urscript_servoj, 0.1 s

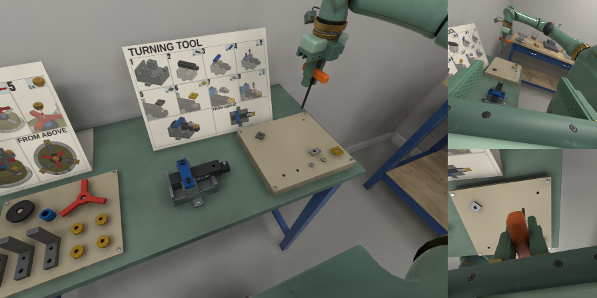R joints 108 58 -102 73 -118 110 -26, 529 -441 162, -1 2 -100, 9 -100 -2, 17. L joints 34 57 1 113 -65 86 -65, 394 227 355, 5 -100 -7, -99 -5 12, 110. Torso joints 362. Base. Head -21 50. Camera 130 -28 484, 60 -23 -76, -36 -93 0
servoj([1.8859, 1.0070, -1.7847, 1.2782, -2.0538, 1.9190, -0.4553]) # right
rq_move(215) # right
servoj([0.5919, 0.9876, 0.0180, 1.9673, -1.1415, 1.5018, -1.1289]) # left
rq_move(0) # left
set_torso([0.362])
set_base([0.000, 0.000, 0.0000])
set_head([-0.3721, 0.8699])

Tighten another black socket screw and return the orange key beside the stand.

servoj([1.8128, 0.9887, -1.7759, 1.1503, -2.0379, 1.8493, -0.4581]) # right
rq_move(255) # right
servoj([0.5915, 0.9877, 0.0183, 1.9663, -1.1410, 1.5032, -1.1305]) # left
set_base([0.000, 0.000, -0.0003])
